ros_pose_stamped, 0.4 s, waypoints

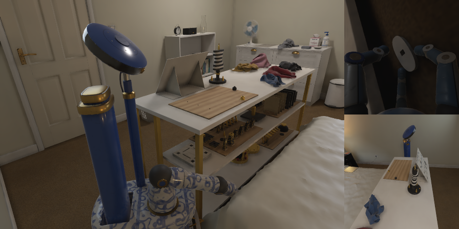R 633 363 29, 40 64 -66, -33 -57 -75, 54, tips 0 -35 146, 30 17 146, -31 18 146. Base. Camera 91 -811 1249, 4 91 -40, 100 -7 -5
pose: {position: {x: 0.6325, y: 0.3633, z: 0.0293}, orientation: {x: -0.879, y: 0.238, z: -0.118, w: 0.395}}
gripper: {position: 0.0542}
thumb: {thumb_x: 0.0000, thumb_y: -0.0350, thumb_z: 0.1463}
index: {index_x: 0.0302, index_y: 0.0175, index_z: 0.1462}
middle: {middle_x: -0.0305, middle_y: 0.0178, middle_z: 0.1464}
base: {forward: 0.0000, left: 0.0000, turn_left: 0.000}

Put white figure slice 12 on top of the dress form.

pose: {position: {x: 0.6397, y: 0.3706, z: 0.0245}, orientation: {x: -0.855, y: 0.281, z: -0.121, w: 0.418}}
gripper: {position: 0.0543}
thumb: {thumb_x: 0.0000, thumb_y: -0.0347, thumb_z: 0.1463}
index: {index_x: 0.0304, index_y: 0.0176, index_z: 0.1463}
middle: {middle_x: -0.0308, middle_y: 0.0177, middle_z: 0.1462}
base: {forward: 0.0001, left: 0.0001, turn_left: 0.000}
